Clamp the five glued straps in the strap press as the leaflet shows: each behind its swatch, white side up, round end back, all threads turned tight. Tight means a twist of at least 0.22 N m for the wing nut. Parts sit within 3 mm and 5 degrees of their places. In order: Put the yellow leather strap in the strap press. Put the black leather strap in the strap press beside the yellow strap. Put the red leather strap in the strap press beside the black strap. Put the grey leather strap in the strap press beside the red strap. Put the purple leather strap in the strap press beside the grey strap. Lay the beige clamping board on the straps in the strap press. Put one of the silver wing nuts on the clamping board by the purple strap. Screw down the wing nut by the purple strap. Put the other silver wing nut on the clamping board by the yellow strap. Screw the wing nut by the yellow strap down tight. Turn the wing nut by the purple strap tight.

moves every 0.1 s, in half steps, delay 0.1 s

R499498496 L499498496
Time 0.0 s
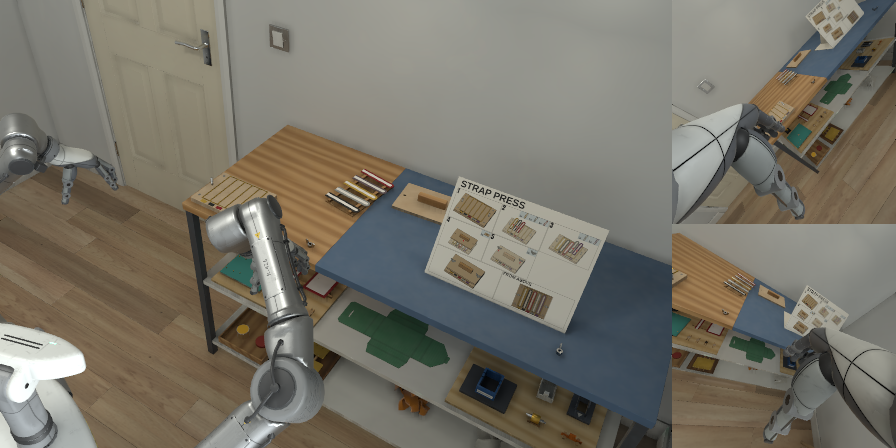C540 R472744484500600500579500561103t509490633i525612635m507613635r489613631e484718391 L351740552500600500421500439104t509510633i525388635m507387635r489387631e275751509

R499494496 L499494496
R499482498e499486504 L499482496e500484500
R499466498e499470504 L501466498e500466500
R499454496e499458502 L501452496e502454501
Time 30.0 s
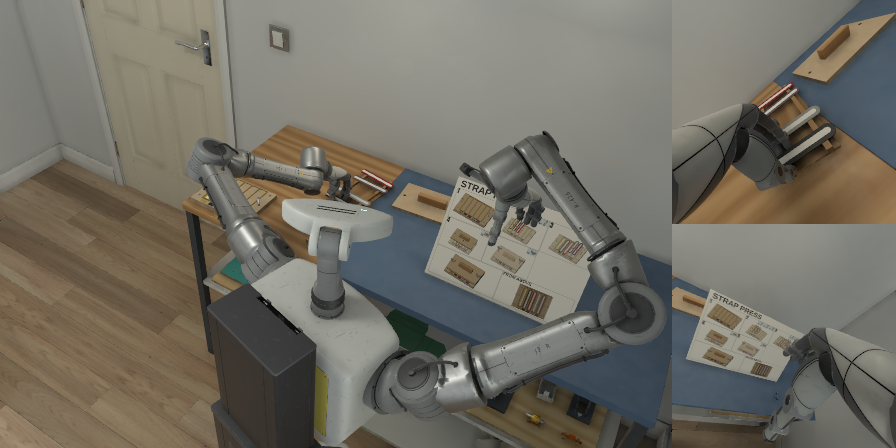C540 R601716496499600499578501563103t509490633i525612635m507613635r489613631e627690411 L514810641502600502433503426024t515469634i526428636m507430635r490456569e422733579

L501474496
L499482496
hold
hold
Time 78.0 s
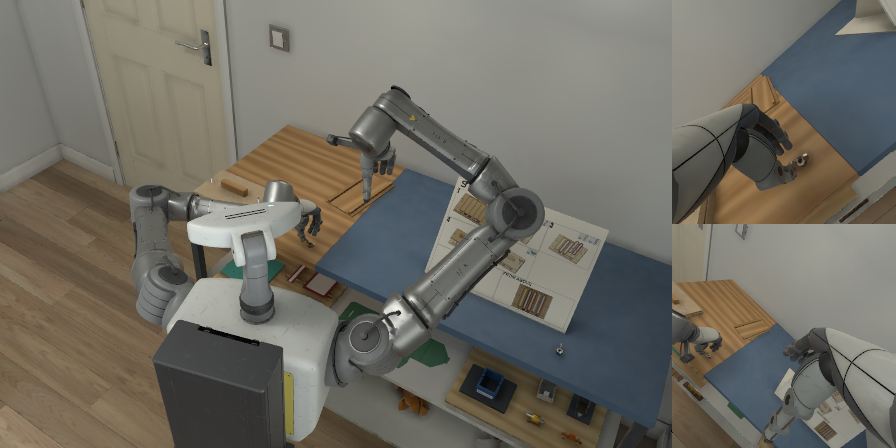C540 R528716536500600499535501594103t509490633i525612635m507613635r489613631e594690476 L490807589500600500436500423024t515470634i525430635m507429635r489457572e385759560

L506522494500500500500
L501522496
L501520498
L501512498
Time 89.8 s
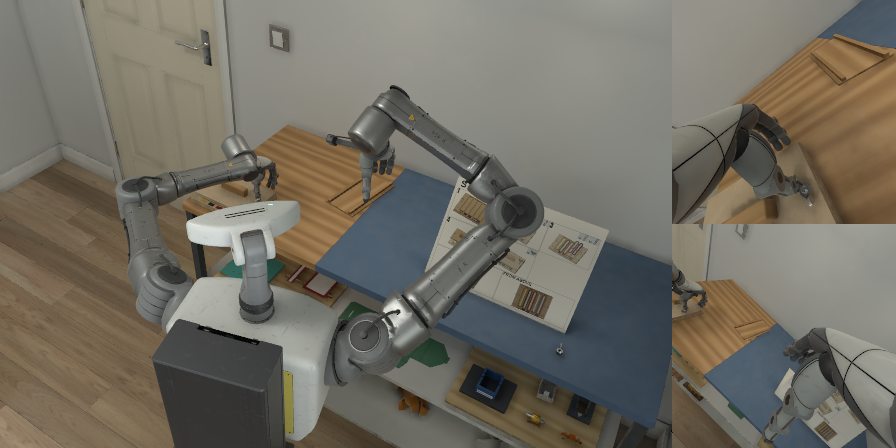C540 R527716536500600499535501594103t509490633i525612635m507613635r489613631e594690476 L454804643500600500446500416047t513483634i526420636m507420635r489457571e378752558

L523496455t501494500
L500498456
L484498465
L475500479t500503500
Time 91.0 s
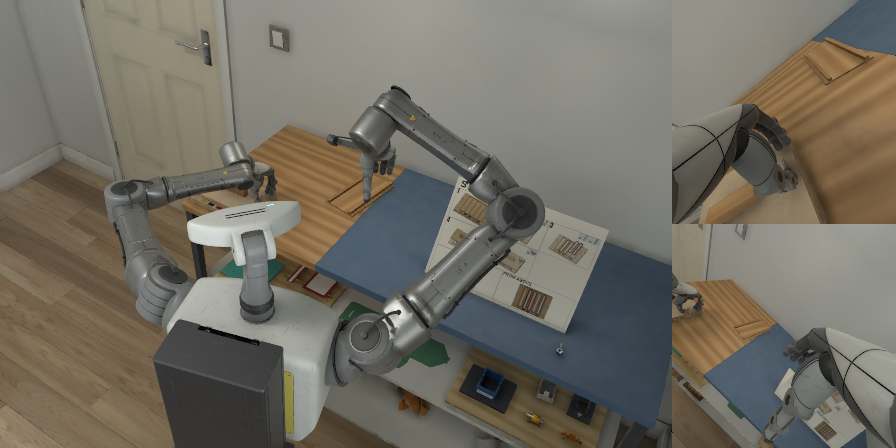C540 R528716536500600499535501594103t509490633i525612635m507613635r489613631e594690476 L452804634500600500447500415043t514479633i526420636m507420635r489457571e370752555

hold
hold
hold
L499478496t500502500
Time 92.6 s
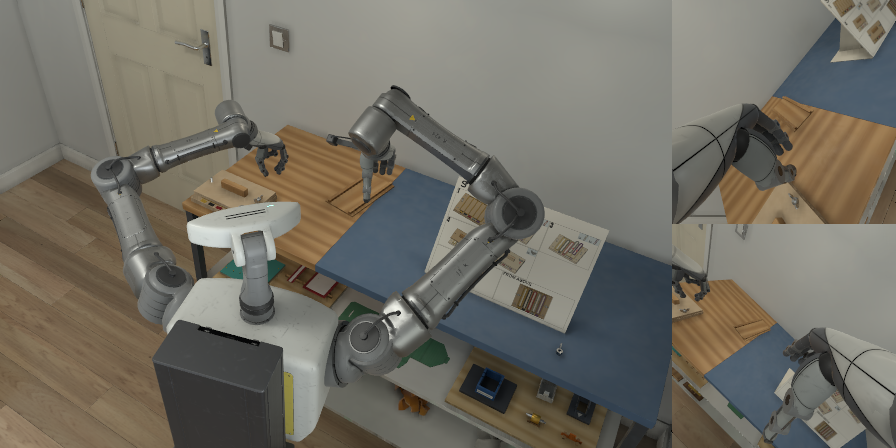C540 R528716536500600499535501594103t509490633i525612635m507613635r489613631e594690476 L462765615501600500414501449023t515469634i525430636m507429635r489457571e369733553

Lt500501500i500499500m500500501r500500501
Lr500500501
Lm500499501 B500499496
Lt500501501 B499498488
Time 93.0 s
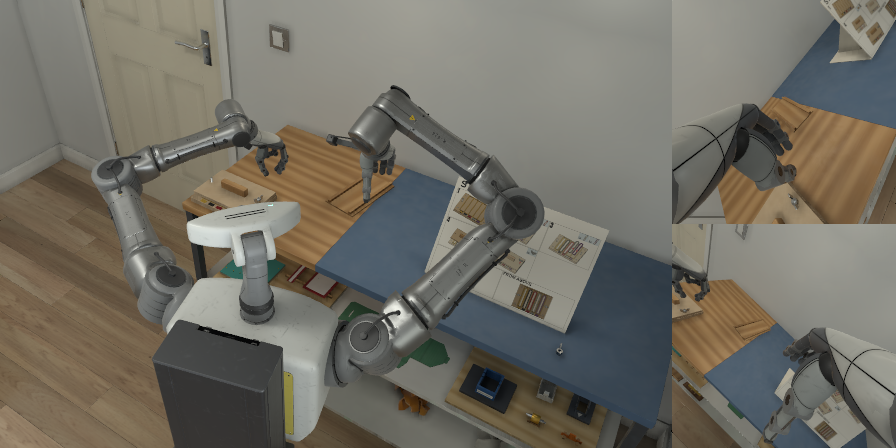C540 R528716536500600499536501593103t509490633i525612635m507613635r489613631e594690475 L462765615501600500413501450024t515469634i525430635m507429636r489457571e369733554

B498497479
B497496470
B496494462
B496493454
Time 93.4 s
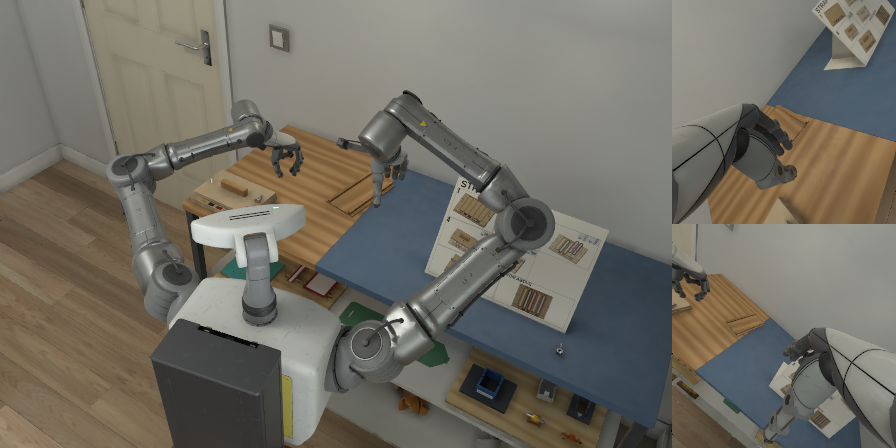C540 R538716528500600499543501590103t509490633i525612635m507613635r489613631e598690462 L479765613501600500410501457023t515469635i525430635m507429636r489457571e381733559

B495492447
B495491440
B494489434
L500498496 B493489429
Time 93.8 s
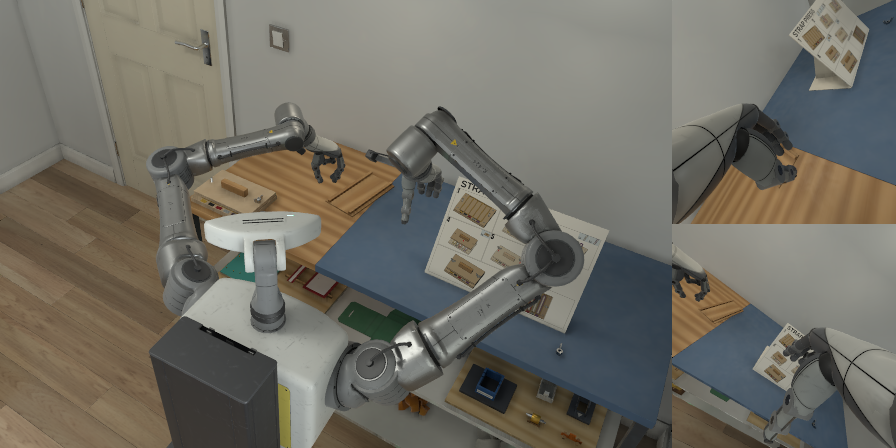C540 R556716511500600499558501581103t509490633i525612635m507613635r489613631e605690435 L513765604501600499404500473023t515469635i525430635m507429636r489457571e407733568

B492488424
B492488420
B492487418
B492487416
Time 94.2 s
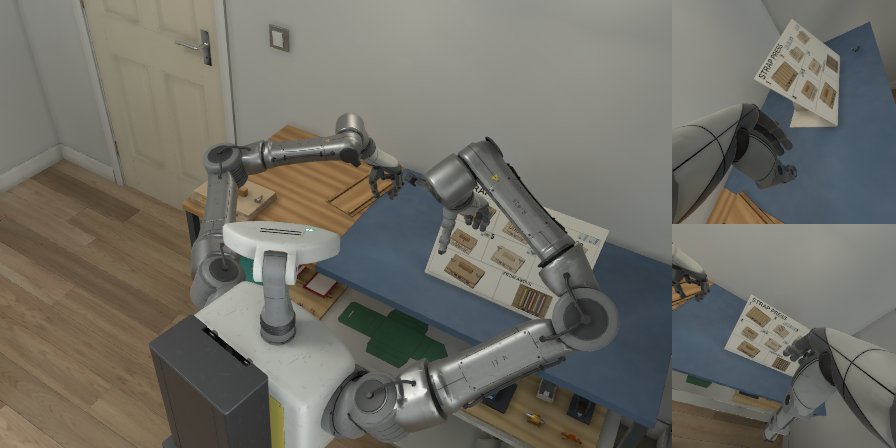C540 R576716482499600499575501566103t509490633i525612635m507613635r489613631e606690398 L555765583500600499400500496023t515469635i525430635m507429636r489457571e444733572

B492487415
B492487415
B492487416
B492488419
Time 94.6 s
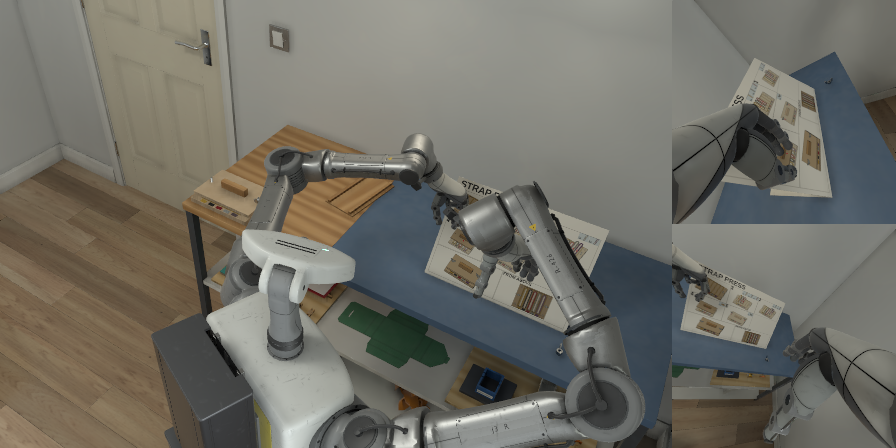C540 R590716447499600500589501546103t509490633i525612635m507613635r489613631e597690358 L594765550500600499402500521023t515469635i525430635m507429636r489457571e483733567

B492488421
B493488425
B493489430
B494490435
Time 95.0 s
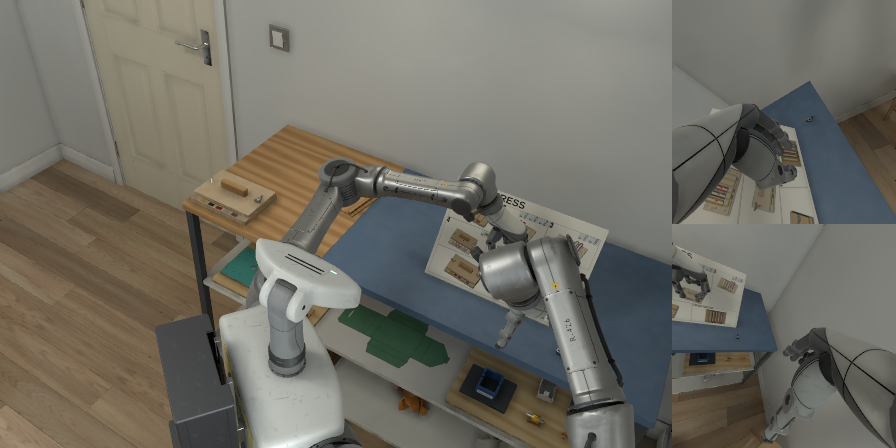C540 R594716414499600500597501525103t509490633i525612635m507613635r489613631e582690326 L620765514500600499409500542023t515469635i525430635m507429636r489457571e517733555

B494491441
B495492449
B496493457
B497495464
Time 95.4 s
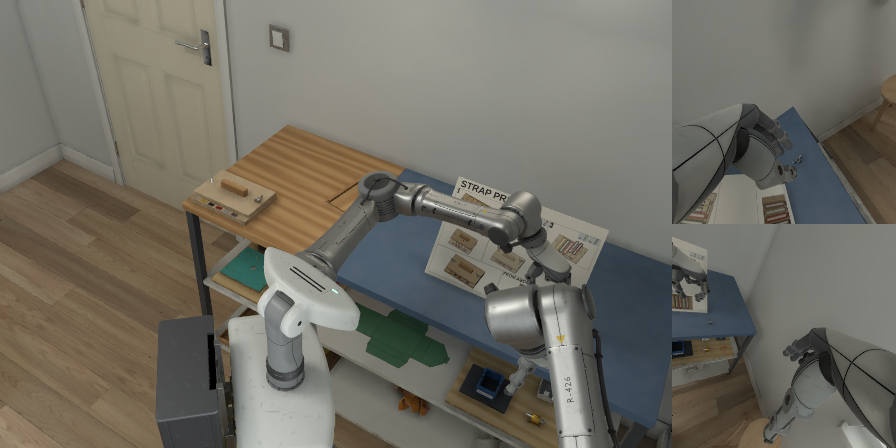C540 R592716391499600500600501510103t509490633i525612635m507613635r489613631e567690306 L634765485500600500417500555023t515469635i525430635m507429636r489457571e538733542

B497496472
B498497481
B499498491
hold
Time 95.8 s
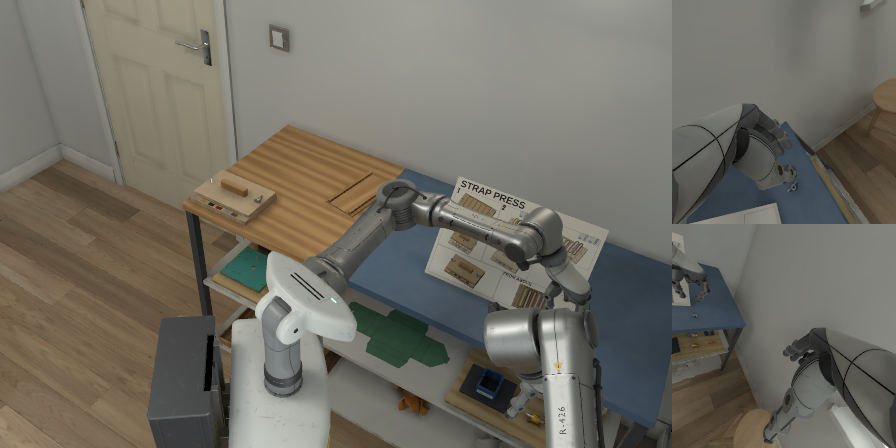C540 R590716382499600500600501504103t509490633i525612635m507613635r489613631e560690298 L638765474500600500420500560023t515469635i525430635m507429636r489457571e545733536

hold
hold
hold
hold
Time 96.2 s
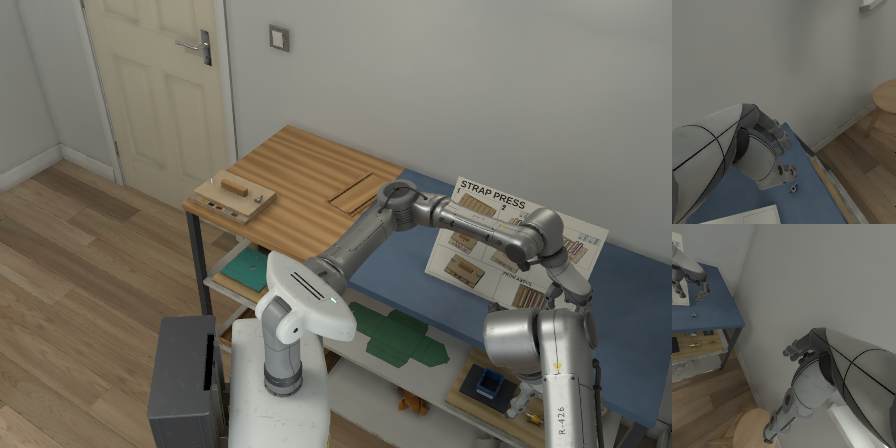C540 R591716383499600500600501504103t509490633i525612635m507613635r489613631e560690299 L638765474500600499420500560023t515469635i525430635m507429636r489457571e545733536

L512518510500494500500
L526540525500488500500
L539562537500484500500
L547574544501480498500
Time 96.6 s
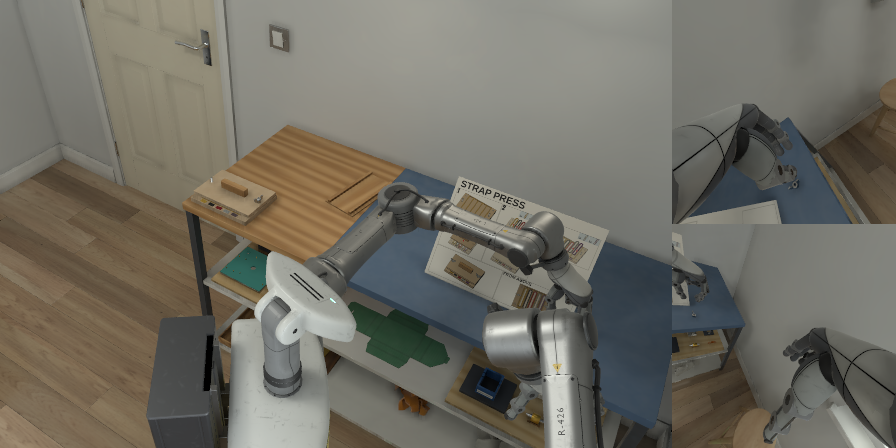C540 R591716383499600500600501504103t509490633i525612635m507613635r489613631e560690299 L643773479500600499416500554023t515469635i525430635m507429636r489457571e546737536

L549588548501478498500
L546594545501480498500
L539596537501484498500
L529592528501486498500e517544486
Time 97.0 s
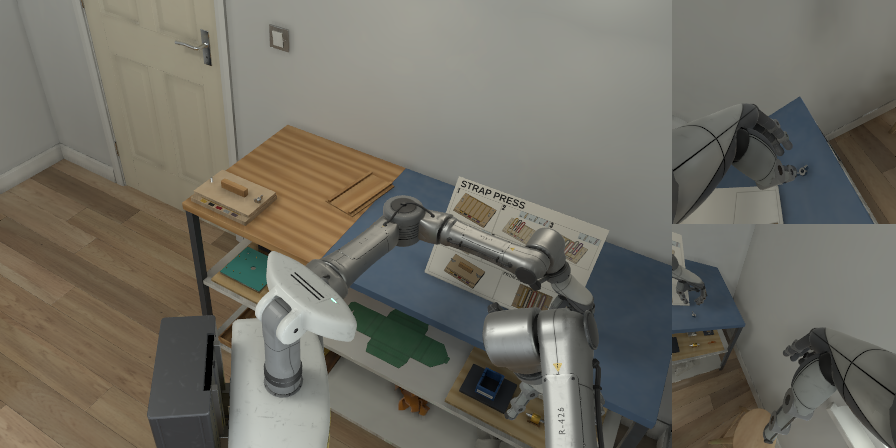C540 R591716383499600500600501504103t509490633i525612635m507613635r489613631e560690299 L653792488499600499409500542023t515469635i525430635m507429636r489457571e549747534

L517578517501490498500e509538489
L508560509e507528492
L503532503e505516494
L498512499e504510495
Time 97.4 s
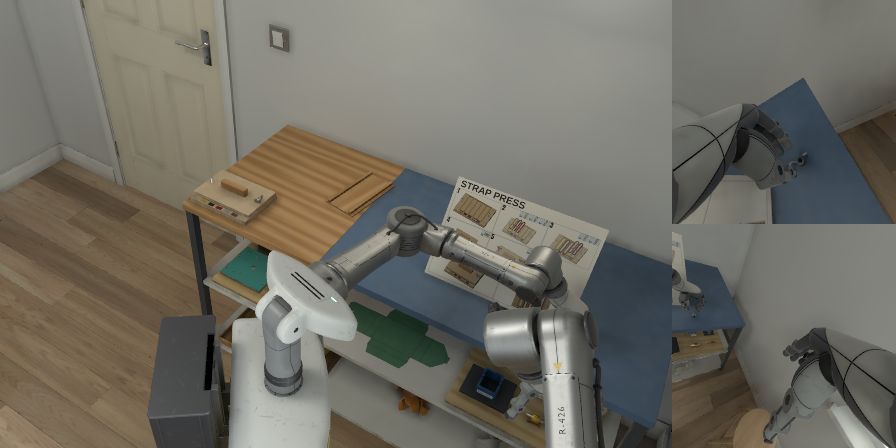C540 R591716383499600500600501504103t509490633i525612635m507613635r489613631e560691299 L656806491499600500408500538023t515469635i525430635m507429636r489457571e550752533

Le504506495
hold
hold
L499506492
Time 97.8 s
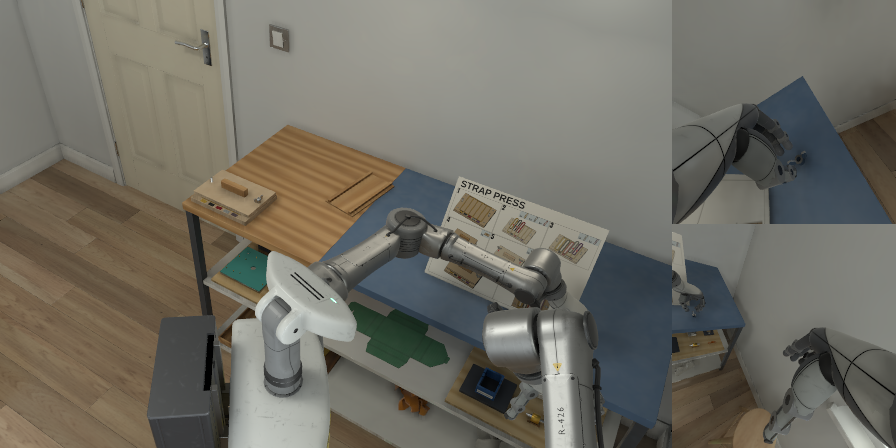C540 R591716383499600500600501504103t509490633i525612635m507613635r489613631e560690299 L656806491500600500408500538023t515469635i525430635m507429636r489457571e550753533

L500516484
L499522486
L498522493
L497522497
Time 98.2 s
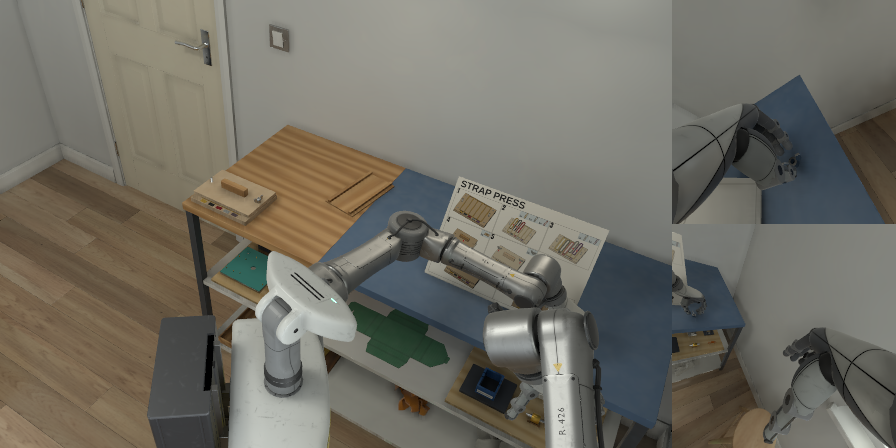C540 R591716383499600500600501504103t509490633i525612635m507613635r489613631e560690299 L656810489500600500408500538023t515469635i525430635m507429636r489457571e551755532

L498520499
L498510499
L498502499
hold
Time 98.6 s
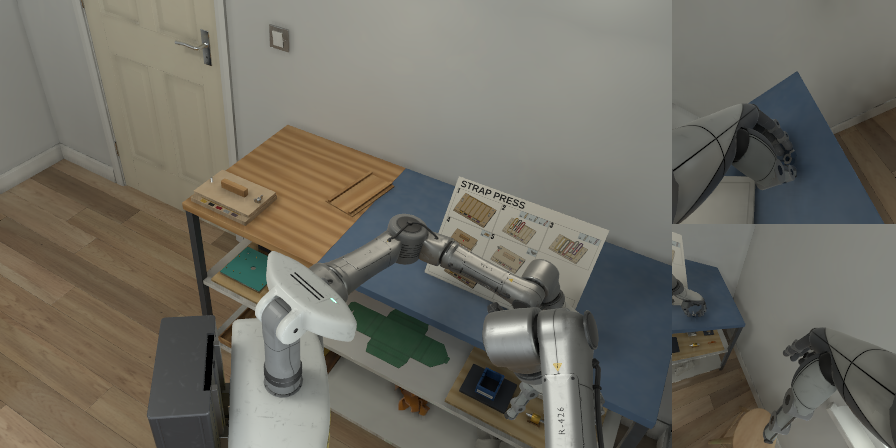C540 R590716383499600500600501504103t509490633i525612635m507613635r489613631e560690299 L656813489500600500408500538023t515469635i525430635m507430636r489457571e551757531

Lt501495500i500504500m500504500
Lt501494500i500505500m500506500
Lt501493500i500505500m500506500
Lt501493500i500506500m500506500
Lt501493500i500505500m500505500
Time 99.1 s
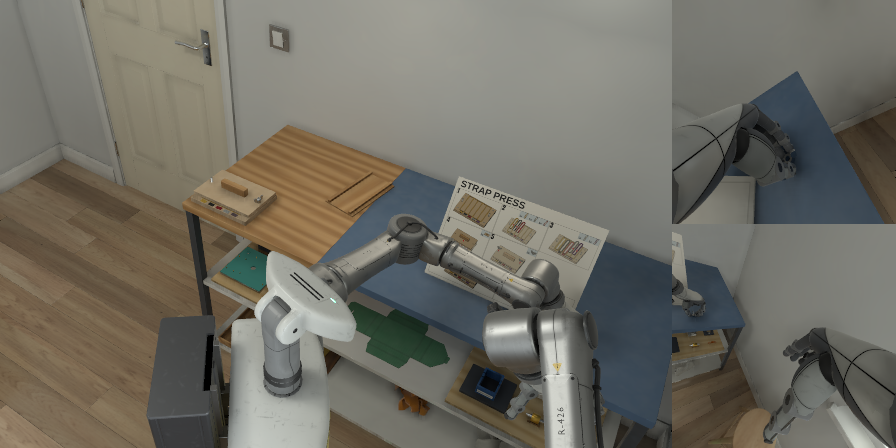C540 R590716383499600500600501504103t509490633i525612635m507613635r489613631e560690299 L656813489500600500408500538012t516465635i526436636m507437636r489457571e551757531

Lt501495498i500502499m500502499
Lt501493497i500501499m500502498r500500498
Lr500500497
L498494499t501493498i499503499m500503499r500500497
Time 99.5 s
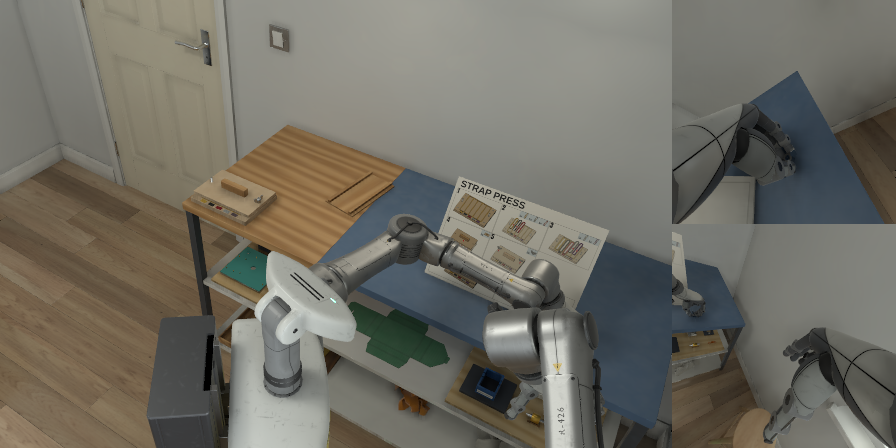C540 R591716383499600500600501504103t509490633i525612635m507613635r489613631e560690299 L656813489500600500408500538009t516463634i526437635m507438635r489457570e551757531

L497484497t501494499i499504499r500500497
L498472499
L498464499t500494499r500499498
L498470499
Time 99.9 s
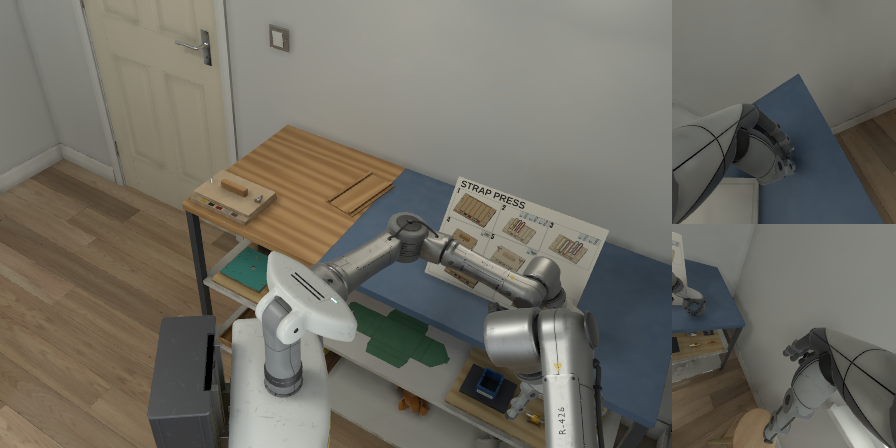C540 R591716383499600500600501504103t509490633i525612635m507613635r489613631e560690299 L656808489500600500408500538009t516463635i526437635m507438635r489456567e551755532

hold
hold
L497498500
hold
L496482499
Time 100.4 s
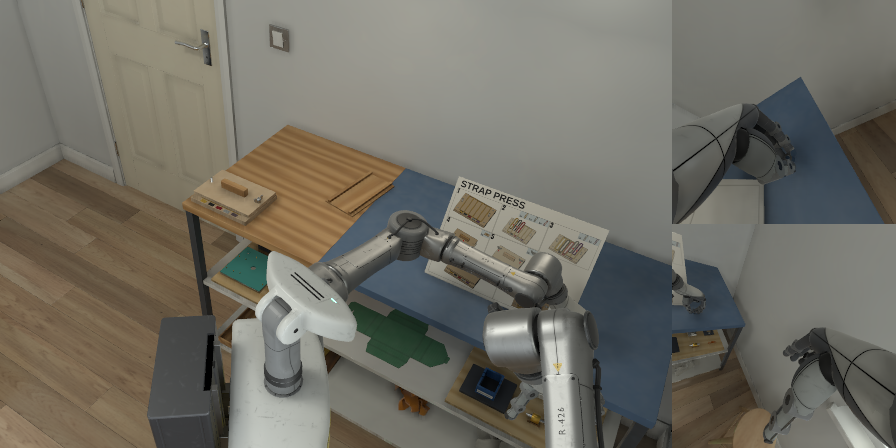C540 R591716383499600500600501504103t509490633i525612635m507613635r489613631e560690299 L656807489500600500408500538008t516463635i526437635m507438635r489456566e551754532

L493456499500502500500
L483428501500508500500
L469408505500518500500e486450517
L452396509500526500500
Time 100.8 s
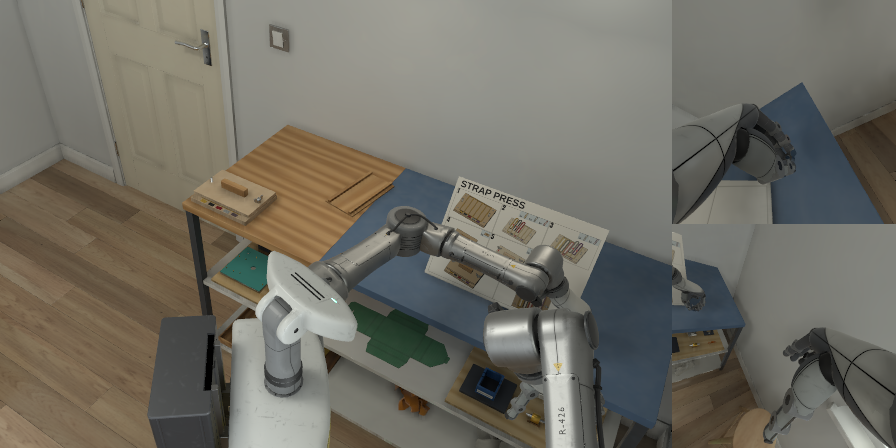C540 R591716383499600500600501504103t509490633i525612635m507613635r489613631e560690299 L654797489500600500409500542008t516463635i526437635m507438635r489456566e549747534

L441394513500534500500
L434400514499538502500
L432408515500540503500
L437420511500538503500
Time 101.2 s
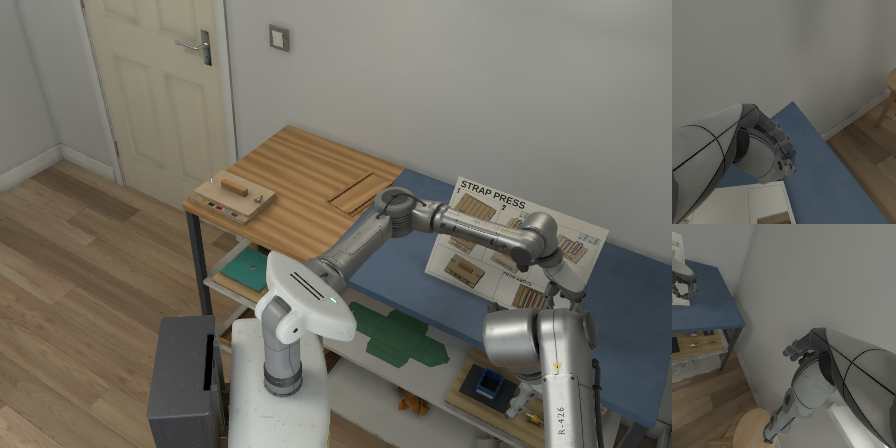C540 R590716383499600500600501504103t509490633i525612635m507613635r489613631e560690299 L642776492501600500422501562008t516462635i526437635m507438635r489456566e541737540

L447436509499532502500
L464460505499520502500
L483480501500510503500
L496494499
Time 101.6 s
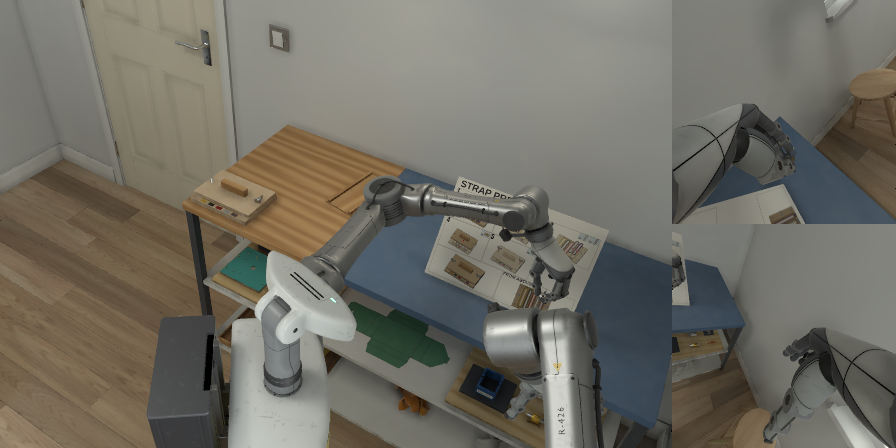C540 R590716383499600500600501504103t509490633i525612635m507613635r489613631e560690299 L633765494501600500435501576008t516462635i526437635m507438635r489456566e537734542

hold
hold
B500501502
B499505508
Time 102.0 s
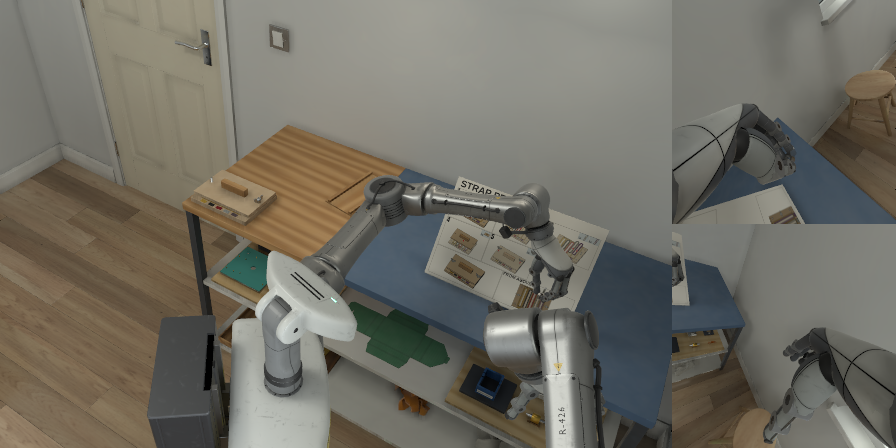C540 R591716383499600500600501504103t509490633i525612635m507613635r489613631e560690299 L633765494500600500436500577008t516462635i526437635m507438635r489456566e538734542

B497510517
Lt500494498 B495515527
Lt500494498 B494520537
Lt500494498 B493525546
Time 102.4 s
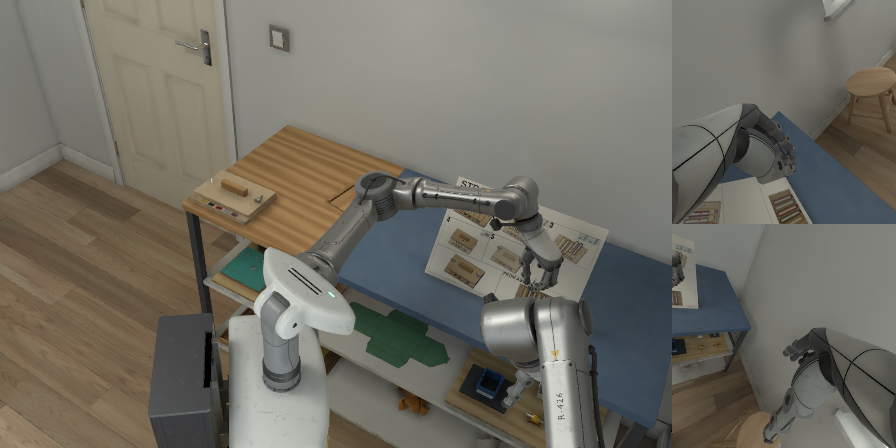C540 R590716394499600500600501510103t509490633i525612635m507613635r489613631e565690312 L625765508499600501431499573008t516462635i526437635m507438635r489456566e525734552

Lt500494499 B491529553
Lt500494499 B489533560
Lt500494499 B488536567
Lt500494498 B487539574
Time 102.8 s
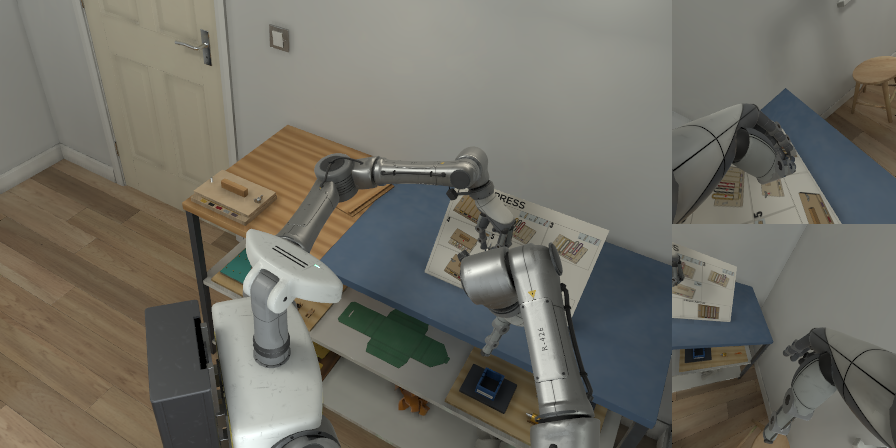C540 R584716426499600500597501526103t509490633i525612635m507613635r489613631e574690343 L601765544499600500420499561008t516463635i526437635m507438635r489456566e492734573

Lt500494498 B486542578
Lt500494498 B485544580
Lt499494498 B485545583
Lt499494498 B485545585
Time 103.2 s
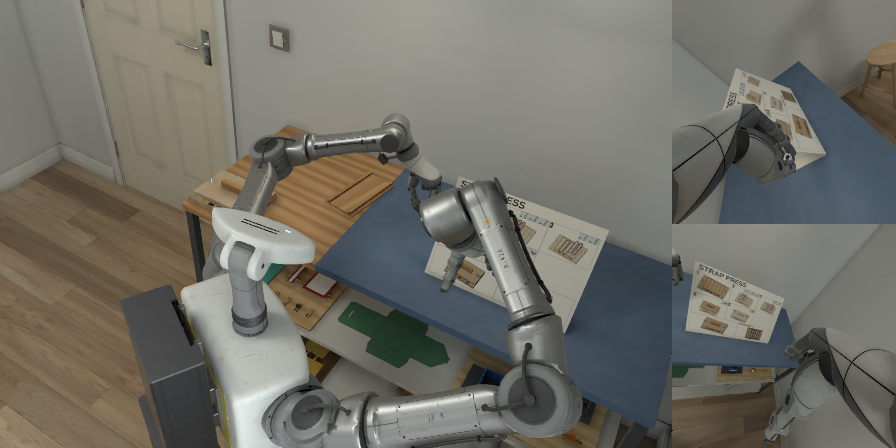C540 R567716469499600500588501547103t509490633i525612635m507613635r489613631e576690386 L556765588499600500409500541008t516462635i526437635m507438635r489456566e443734591

Lt499494499 B484545584
Lt499494499 B484545582
Lt499494498 B485544581
Lt499494498 B486541578
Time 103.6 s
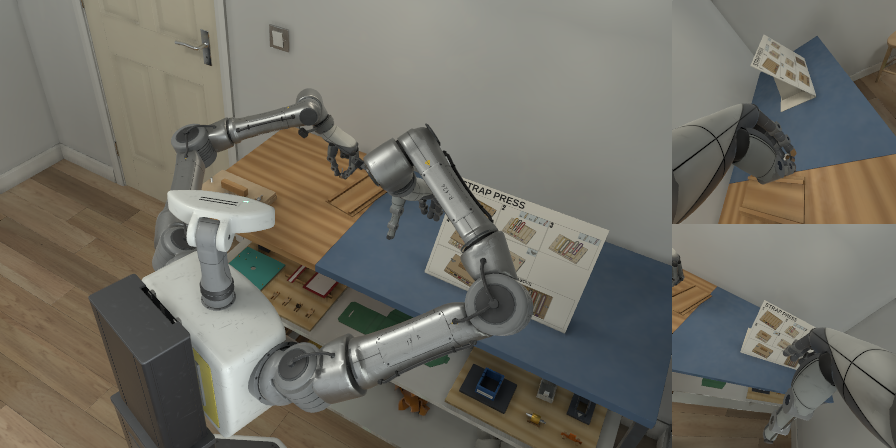C540 R538716509499600499574501567103t509490633i525612635m507613635r489613631e567690430 L499765622500600500402500517008t516463635i526437635m507438635r489456566e389734597

Lt499494498 B487539572
Lt499494498 B488536566
Lt499494498 B490533560
Lt499494498 B491529554
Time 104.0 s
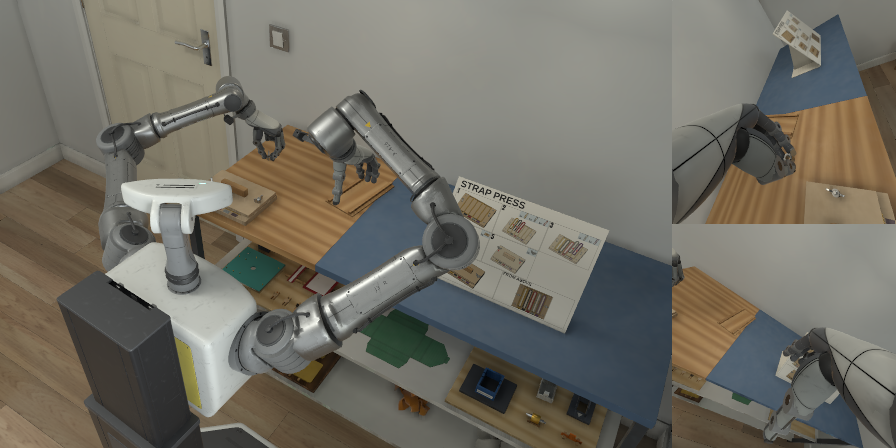C540 R507716537500600499559501581103t509490633i525612635m507613635r489613631e553690464 L446765638500600500400500497008t516463634i526437635m507438635r489456566e345734592

Lt499494499 B493524546
L502498496t499494499 B494519536
Lt499494499 B496515527
Lt499494498 B497510517
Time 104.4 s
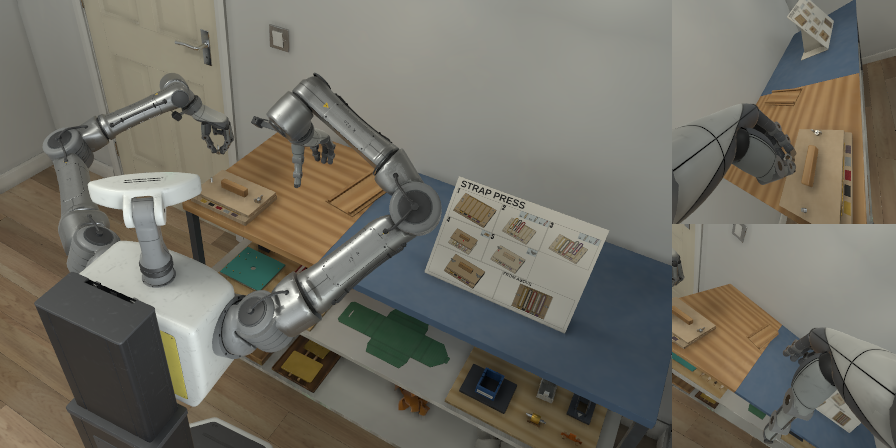C540 R486716550500600499548501588103t509490633i525612635m507613635r489613631e542690481 L412765643500600500401500484008t516463635i526437635m507439635r489456566e321734586

Lt499494498 B499504508
Lt499494498
Lt499494498
Lt499494498
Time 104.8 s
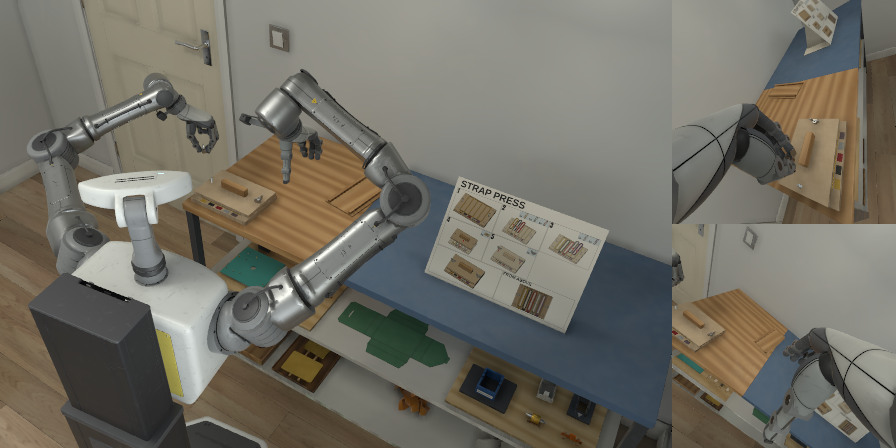C540 R483716552500600499546501589103t509490633i525612635m507613635r489613631e541690484 L407765644500600500402500482008t516463635i526437635m507439635r489456566e318734585

Lt499494499
Lt499494499
Lt499494499
Lt499494498
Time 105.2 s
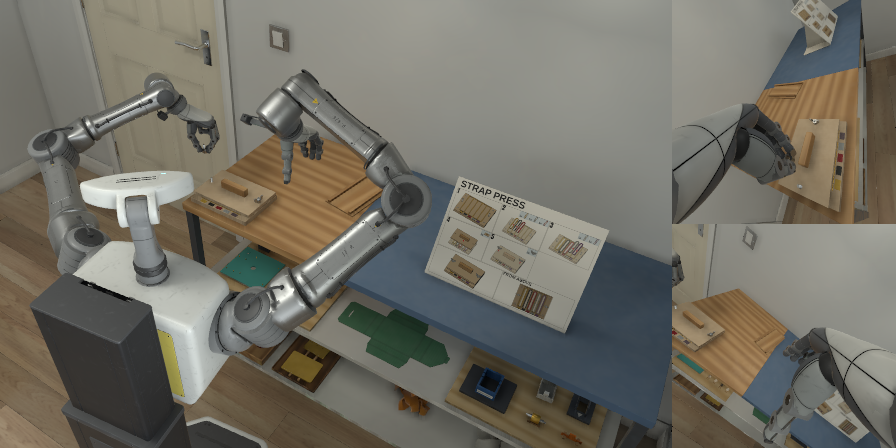C540 R482716552500600499546501589103t509490633i525612635m507613635r489613631e541690484 L407765644500600500402500482008t516463635i526437635m507439635r489456566e318734585

Lt499494498
Lt499494498
Lt499494498
L500504500500494500500t499494498
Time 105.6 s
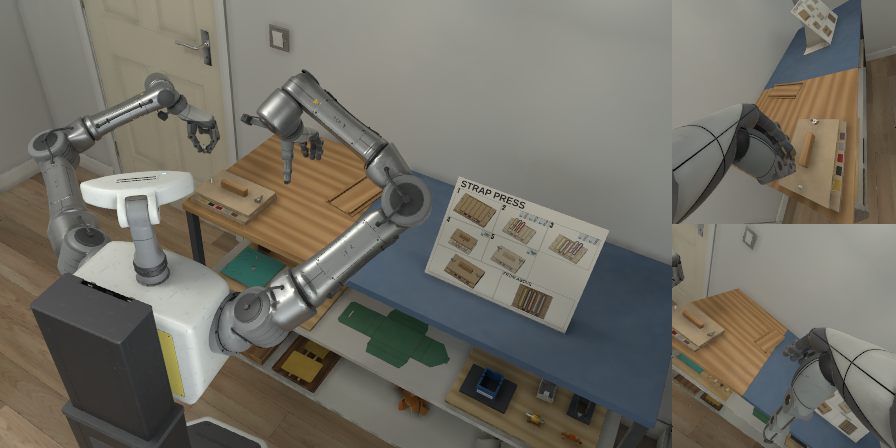C540 R483716552500600499546501589103t509490633i525612635m507613635r489613631e541690484 L407765644500600500402500482008t516463635i526437635m507439635r489456566e318734585

L500518508500480500500t499494499
L500534518500466500500t499494499
L498548528502454500500t499494499
L498558532502444500500t499494498
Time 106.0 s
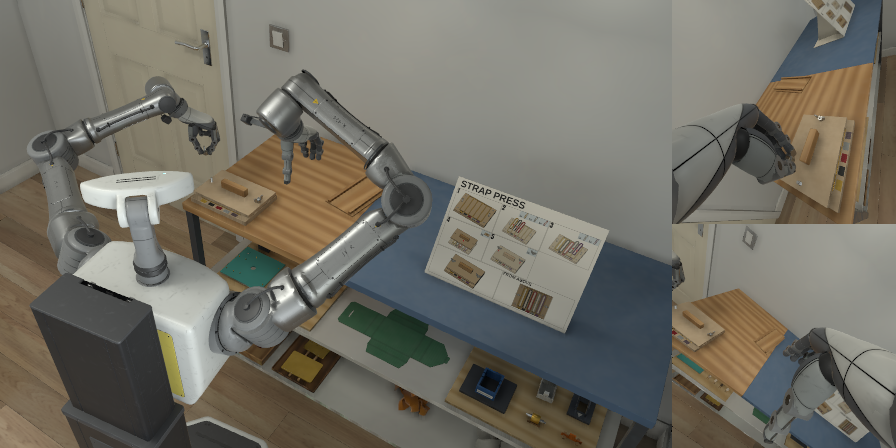C540 R483716552500600499546501589103t509490633i525612635m507613635r489613631e541690484 L407770647500600499406499465008t516463635i526437635m507439635r489456566e317736584

L499566535502440498500t499494498
L499572535502440498500t499494498
L500578533502442500500t499494498
L501578527502450500500t499494498
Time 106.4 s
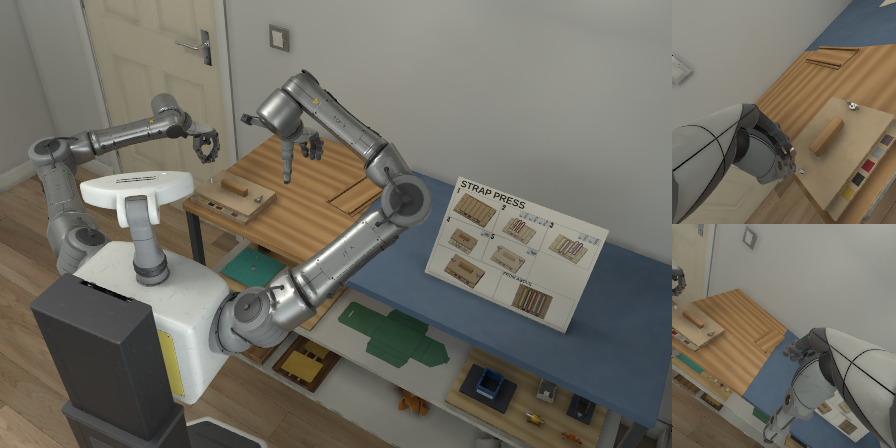C540 R483716552500600499546501589103t509490633i525612635m507613635r489613631e541690484 L406785655500600499429499429008t516463635i526437635m507439635r489456566e318742585

L500568518502466500500t499494499
L500550508502480500500t499494499
L500524502t499494499
Lt499494498m500502500
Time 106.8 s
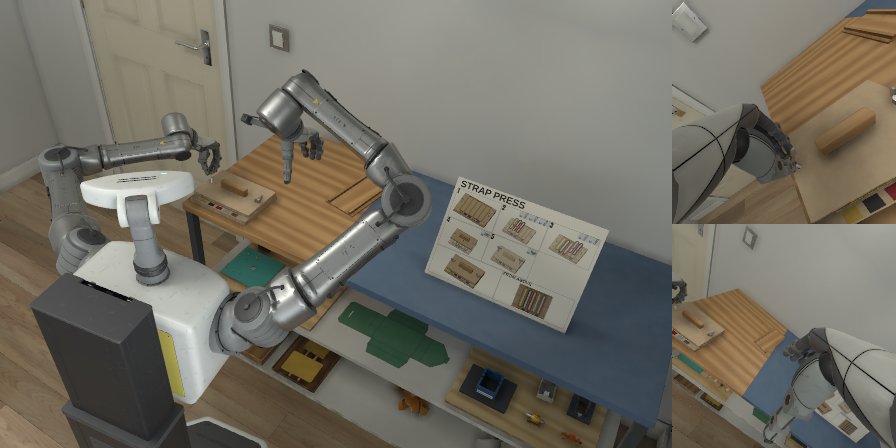C540 R483716552500600499546501589103t509490633i525612635m507613635r489613631e541690484 L406797658500600499447499415008t516463635i526437635m507439635r489456566e319748586

Lt499494498
L501496496502500500500t499494498
Lt499494498
L500498498t499494499
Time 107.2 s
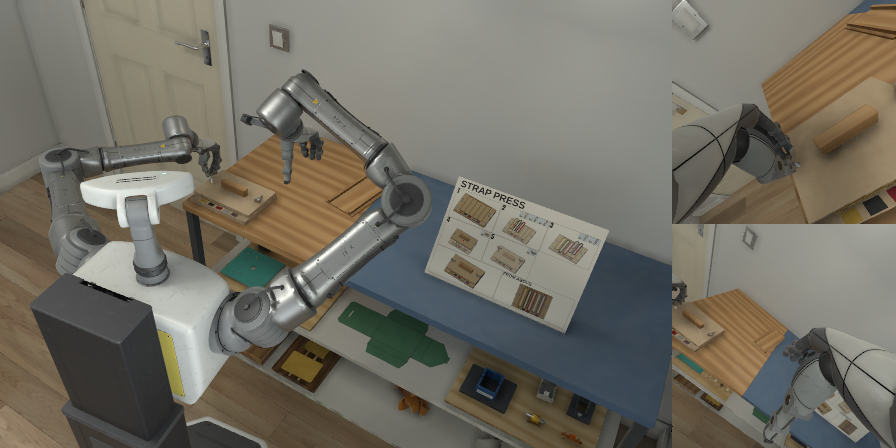C540 R483716552500600499546501589103t509490633i525612635m507613635r489613631e541690484 L406798658500600500447500415008t516463635i526437635m507438636r489456566e319749586

L500502498t499494499
L500510498t499494498e505498503
L499516496t499494498e502502500
L498514498t499494498
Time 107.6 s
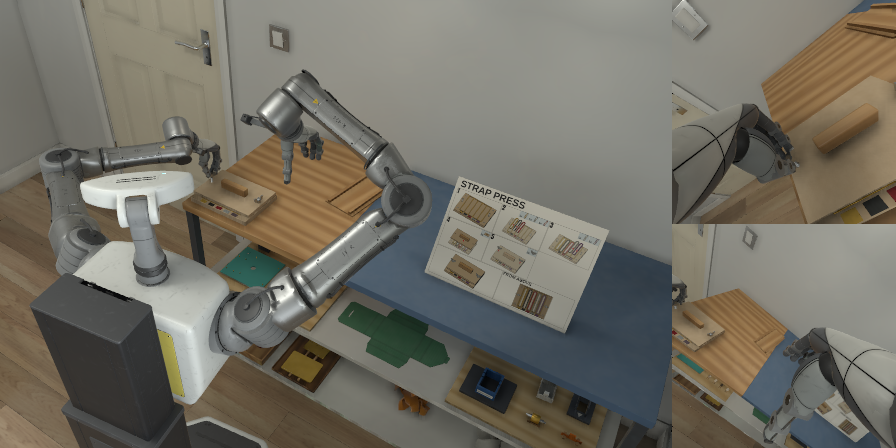C540 R483716552500600499546501589103t509490633i525612635m507613635r489613631e541690484 L406799659500600500447500415008t516463635i526437635m507438636r489456566e319748586

L500514498t499494498
L500516498t499494498
L501514496t499494498
Lt499494499
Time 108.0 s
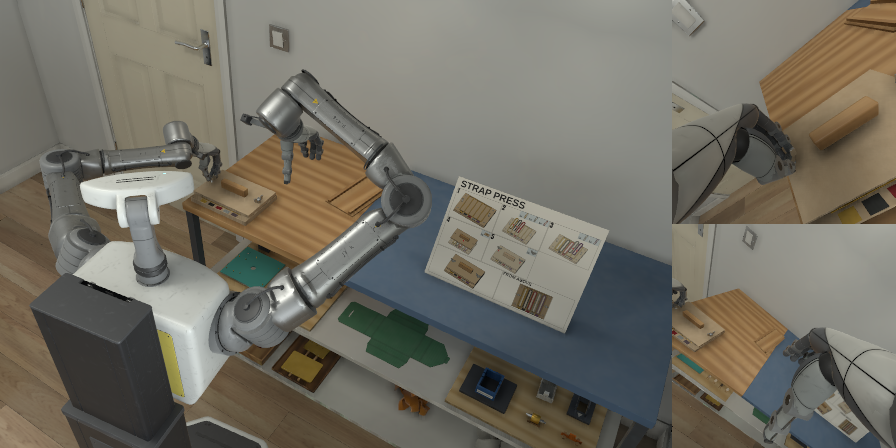C540 R483716552500600499546501589103t509490633i525612635m507613635r489613631e541690484 L406803658500600500447500415008t516463635i526437635m507439636r489456566e319750586

Lt499494499m499503499
Lt499494499
Lt499494498
Lt499497499i500502499m500501499
Lt500499500i500501500m501500500
Lt500501500i500499500m501499500
Lm500499500
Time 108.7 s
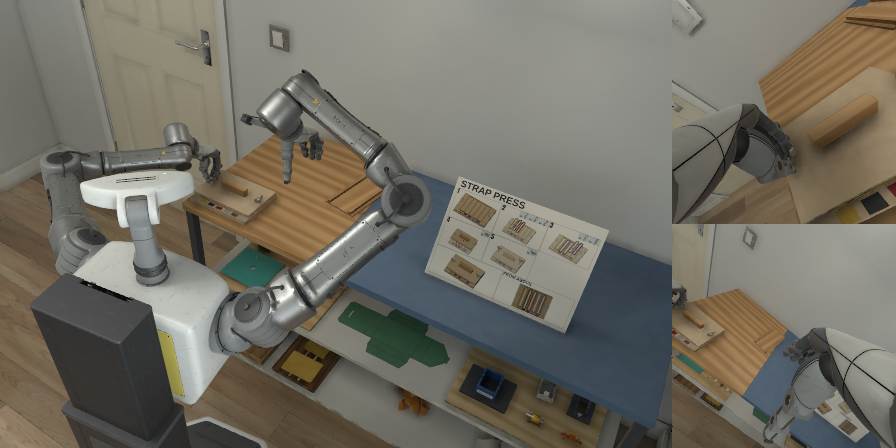C540 R483716552500600499546501589103t509490633i525612635m507613635r489613631e541690484 L406804658500600500447500415011t516464635i526436635m507437636r489456566e319750586

Lt500501500i500498500m500499500
Lt500501500m500499500
L500498498t499504500i500495500m500495500
Lt499506499i500493500m500490499r500501502
Lt499508499i500490500m500489499r500501504
Lt499509499i500489500m500490500r500501504
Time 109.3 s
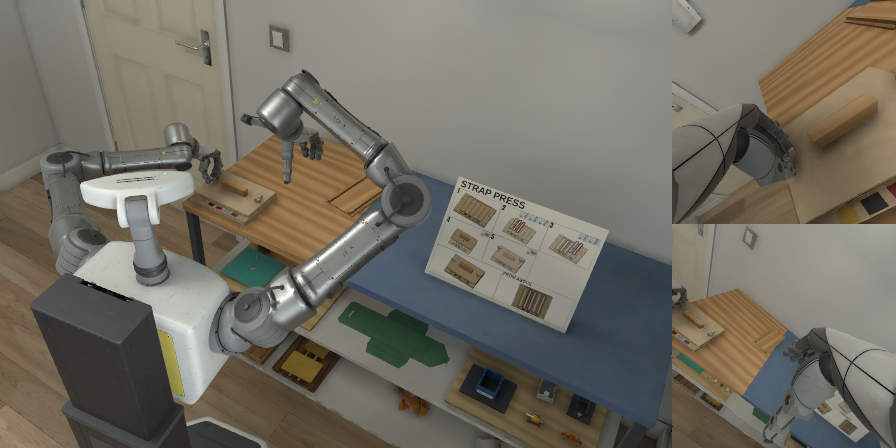C540 R483716552500600499546501589103t509490633i525612635m507613635r489613631e541690484 L406804658500600500447500415022t515469635i526430635m507430635r489456567e319751586

Lt499509500i500490500m500492500r500500503
Li500495500
Li500499500
hold
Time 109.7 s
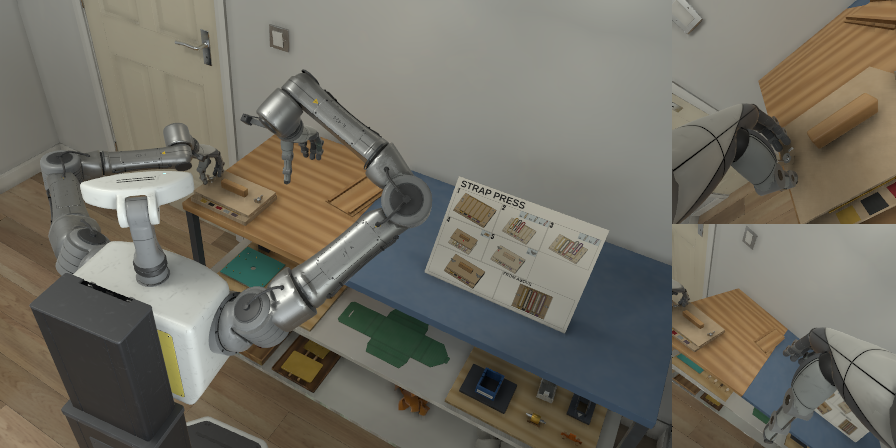C540 R483716552500600499546501589103t509490633i525612635m507613635r489613631e541690484 L406804658500600500447500415042t514478634i526419635m507420635r489457571e319751586

L504494501
L512490511
L512490521
L498494532
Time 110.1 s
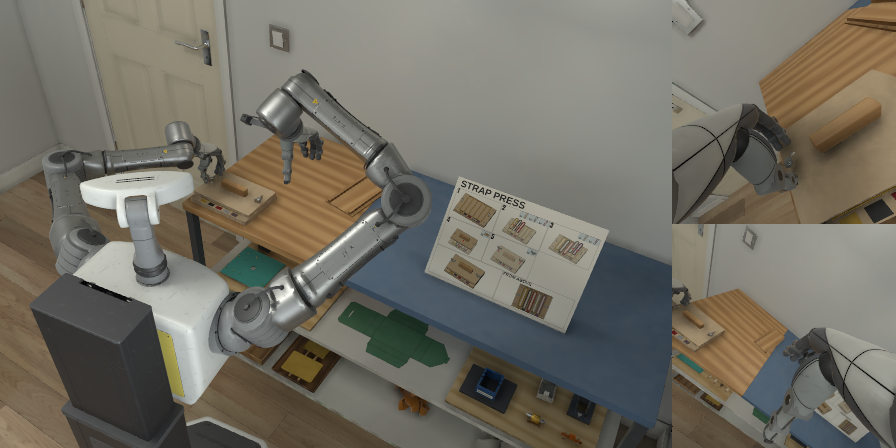C540 R483716552500600499546501589103t509490633i525612635m507613635r489613631e541690484 L408803661500600500447500416042t514479634i526420635m507420635r489457571e322750587

L493496537
L504496540500500498500
L524496531
L540498516t501496499
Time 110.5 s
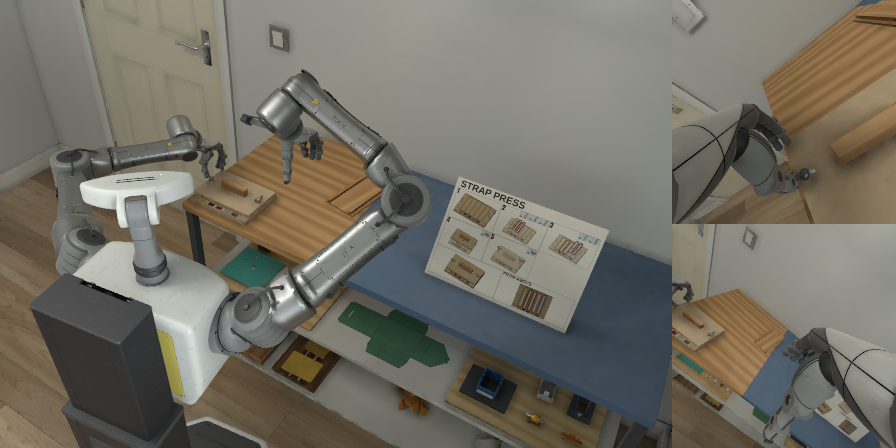C540 R482716552500600499546501589103t509490633i525612635m507613635r489613631e541690484 L409802669501600499446500416047t513483635i526420635m507420635r489457571e327751589

L544498495t501494499
L538498473t501493499
L523498458t501494500
L497498453
